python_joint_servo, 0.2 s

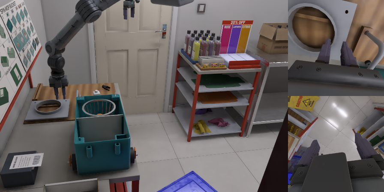R joints 101 49 -118 95 -70 6 136, 502 -329 389, 0 0 -100, 0 -100 0, 94. L joints 48 54 -95 50 -44 4 -140, 403 555 96, 0 0 -100, -77 -64 0, 28. Torso joints 753. Base. Camera -586 1430 795, 41 -78 -48, -88 -48 4
right.servo_j([1.771, 0.855, -2.067, 1.664, -1.217, 0.099, 2.365])
right.gripper.move(0.094)
left.servo_j([0.838, 0.936, -1.659, 0.879, -0.767, 0.074, -2.446])
left.gripper.move(0.028)
torso.move(0.753)
base.move(0.000, 0.000, 0.000)

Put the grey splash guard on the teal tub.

left.servo_j([0.837, 0.938, -1.659, 0.878, -0.766, 0.076, -2.447])
